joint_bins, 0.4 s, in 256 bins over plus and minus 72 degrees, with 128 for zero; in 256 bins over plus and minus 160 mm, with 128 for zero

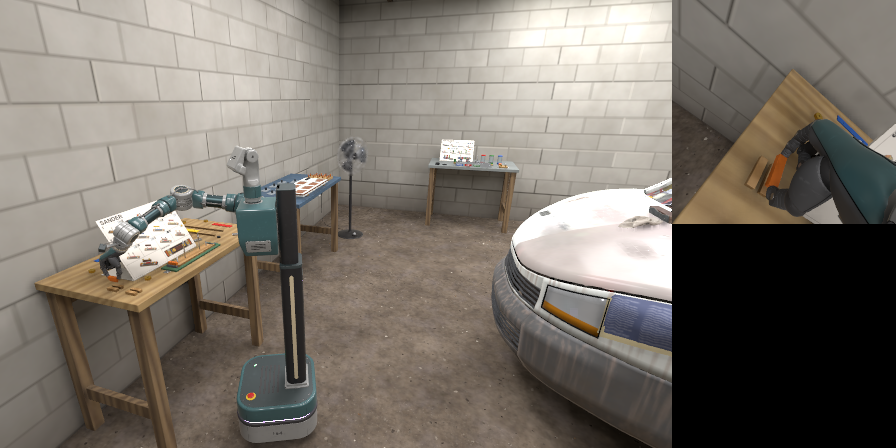R joints 100 3 -107 73 68 -79 97, 643 89 64, -1 1 -100, 92 -39 -1, 26, tips 15 18 124, 15 74 125, 6 45 64, -10 41 57, -22 41 51. Torso joints 631. Base. Camera -130 1542 768, -11 -94 -33, -99 11 0

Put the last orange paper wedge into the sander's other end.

138 126 135 136 135 123 124 30 128 128 128 128 128 128 128 128 128 128 129 127 128 128 128 128 128 128 128
